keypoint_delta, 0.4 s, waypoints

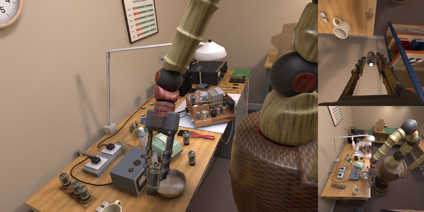R -74 452 488, -26 81 -52, 92 5 -39, 36. Base. Camera 764, -6 44 89, 99 14 0

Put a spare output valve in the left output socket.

R500500500509500496491499503 B471399500
